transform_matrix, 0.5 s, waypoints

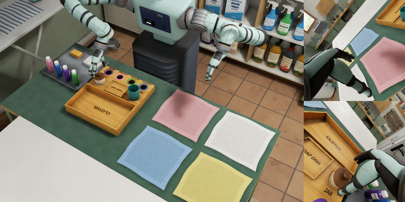R 505 -107 124, 3 0 -100, 100 1 3, 81, tips 13 -7 104, 18 86 105, 3 86 105. L 342 444 236, 0 0 -100, -100 0 0, 81, tips 13 10 103, 18 -89 104, 3 -89 105. Base. Camera 1466 830 1333, -56 -36 -74, -52 85 -2
right matrix: -0.007 1.000 0.028 0.505 1.000 0.007 0.004 -0.107 0.004 0.028 -1.000 0.124; gripper: 0.081; thumb: 0.013 -0.007 0.104; index: 0.018 0.086 0.105; middle: 0.003 0.086 0.105
left matrix: -0.001 -1.000 -0.001 0.342 -1.000 0.001 -0.001 0.444 0.001 0.001 -1.000 0.236; gripper: 0.081; thumb: 0.013 0.010 0.103; index: 0.018 -0.089 0.104; middle: 0.003 -0.089 0.105
base: 0.000 0.000 0.000

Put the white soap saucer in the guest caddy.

right matrix: 0.035 0.999 0.002 0.423 0.999 -0.035 -0.005 -0.209 -0.005 0.002 -1.000 0.113
left matrix: -0.001 -1.000 -0.002 0.342 -1.000 0.001 -0.001 0.444 0.001 0.002 -1.000 0.236
